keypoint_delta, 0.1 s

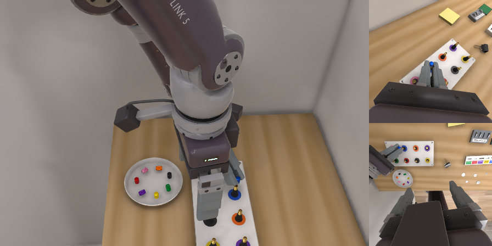R 21 460 325, 0 100 0, 23 0 -97, 94. L 104 653 470, 48 71 -52, -73 0 -68, 9. Camera 718, 0 72 69, 100 0 0

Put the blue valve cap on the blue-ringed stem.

R500500500500500500500500500 L499503499506499506493500493
